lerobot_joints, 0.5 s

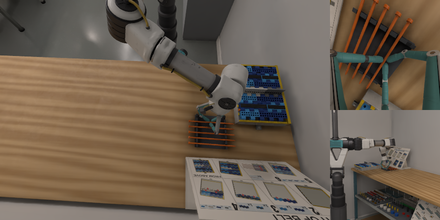R joints 94 67 -108 73 -98 70 71, 586 -549 -8, 12 -21 -97, -47 85 -24, 9, tips 0 -12 167, 10 6 167, -9 6 167. Torso joints 347. Base. Camera 511 -807 682, -19 28 -94, 84 55 0
{"j1.pos": 94.4, "j2.pos": 66.7, "j3.pos": -107.7, "j4.pos": 72.7, "j5.pos": -98.4, "j6.pos": 69.8, "j7.pos": 70.6, "grip.pos": 5, "thumb_x.pos": 0.0, "thumb_y.pos": -11.5, "thumb_z.pos": 167.4, "index_x.pos": 9.9, "index_y.pos": 5.5, "index_z.pos": 167.2, "middle_x.pos": -8.9, "middle_y.pos": 5.6, "middle_z.pos": 167.2, "t1.pos": 347.0, "forward.pos": 0.0, "left.pos": 0.0, "turn_left.pos": 0.0}

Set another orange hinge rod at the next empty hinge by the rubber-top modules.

{"j1.pos": 94.5, "j2.pos": 66.7, "j3.pos": -107.7, "j4.pos": 72.7, "j5.pos": -98.5, "j6.pos": 69.8, "j7.pos": 70.6, "grip.pos": 1, "thumb_x.pos": 0.0, "thumb_y.pos": -8.3, "thumb_z.pos": 165.9, "index_x.pos": 7.3, "index_y.pos": 3.7, "index_z.pos": 165.7, "middle_x.pos": -6.2, "middle_y.pos": 3.7, "middle_z.pos": 165.8, "t1.pos": 347.0, "forward.pos": 0.0, "left.pos": -0.1, "turn_left.pos": 0.0}
